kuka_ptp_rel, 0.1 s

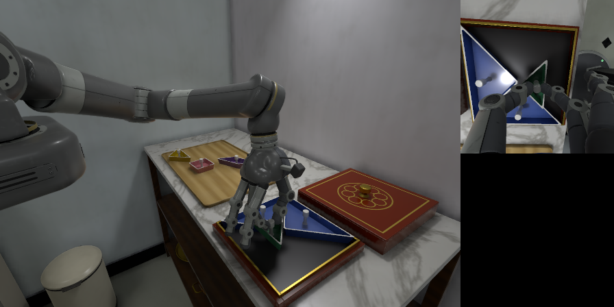R joints -35 109 -88 117 68 106 79, 460 -251 885, -7 -17 -98, -97 24 3, 10, tips 0 -18 175, 30 94 176, 0 15 178, -30 96 176. Torso joints 862. Camera 86 -511 1241, 64 67 -38, 70 -71 -5

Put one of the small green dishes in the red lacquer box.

PTP_REL {A1 0.01, A2 0.37, A3 0.57, A4 -0.17, A5 0.90, A6 -0.29, A7 -0.05}
GRIP(0.0)
